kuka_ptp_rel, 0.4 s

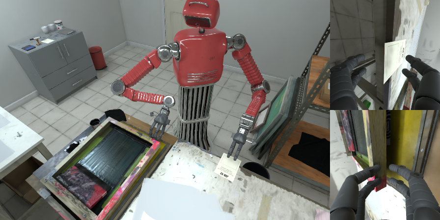R joints 22 64 -56 137 1 -103 -75, 390 -390 68, 54 -54 -64, -46 45 -77, 18, tips 18 -17 146, 18 17 147, -18 17 147, -18 -16 147. L joints 35 29 -55 92 -141 35 4, 590 30 0, 58 -58 -57, 40 -40 82, 92, tips 18 55 146, 18 -54 147, -18 -54 147, -18 51 146. Torso joints 450. Camera 1097 -434 946, -72 12 -68, 21 98 -5

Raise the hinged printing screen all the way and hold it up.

R: PTP_REL {A1 2.45, A2 0.24, A3 -2.32, A4 4.03, A5 -13.41, A6 -7.48, A7 -3.20}
R: GRIP(33.9)
R: SET_thumb({thumb_x 0.8, thumb_y 17.9, thumb_z -0.9})
R: SET_index({index_x 0.0, index_y -4.5, index_z -1.0})
R: SET_middle({middle_x 0.0, middle_y -4.1, middle_z -1.0})
R: SET_ring({ring_x 0.0, ring_y 21.5, ring_z -0.8})
L: PTP_REL {A1 -3.64, A2 0.64, A3 0.43, A4 -2.12, A5 0.73, A6 -15.53, A7 -3.46}
L: GRIP(81.4)
L: SET_thumb({thumb_x 0.0, thumb_y -3.8, thumb_z 0.0})
L: SET_index({index_x 0.0, index_y 5.7, index_z -0.1})
L: SET_middle({middle_x 0.0, middle_y 5.7, middle_z -0.1})
L: SET_ring({ring_x 0.0, ring_y -5.4, ring_z -0.1})
